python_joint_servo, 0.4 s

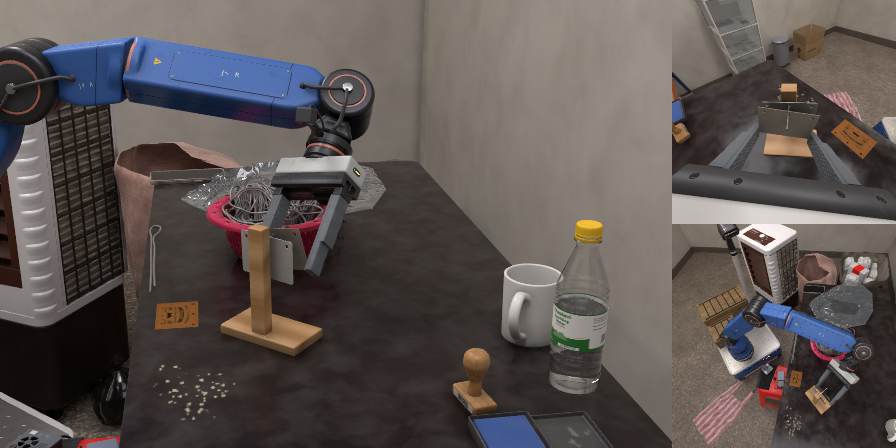R joints -32 35 64 -44 99 126, 1033 194 102, 14 -72 -68, -98 -2 -18, 87. Camera 1750 -671 564, -55 76 -34, 81 59 0
arm.servo_j([-0.566, 0.613, 1.112, -0.763, 1.725, 2.192])
arm.gripper.move(0.087)

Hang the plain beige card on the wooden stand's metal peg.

arm.servo_j([-0.557, 0.605, 1.132, -0.765, 1.712, 2.191])
arm.gripper.move(0.127)
